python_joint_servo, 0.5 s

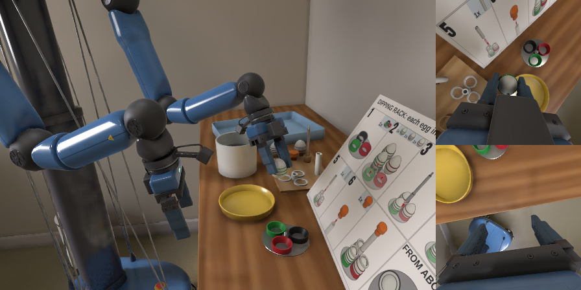R joints -22 18 94 5 -102 160, 533 -13 97, 13 14 -98, 69 -73 -1, 94. L joints 11 13 100 13 -86 -25, 600 266 112, 47 -13 -87, -27 -96 -1, 41. Torso joints 751. Base. Camera 934 -320 463, -63 67 -39, 75 66 -7
right.servo_j([-0.384, 0.318, 1.634, 0.082, -1.775, 2.791])
right.gripper.move(0.094)
left.servo_j([0.188, 0.218, 1.746, 0.220, -1.497, -0.432])
left.gripper.move(0.041)
torso.move(0.751)
base.move(0.000, 0.000, 0.000)

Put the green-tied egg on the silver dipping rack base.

left.servo_j([-0.065, 0.313, 1.550, 0.026, -1.345, -0.058])
left.gripper.move(0.040)
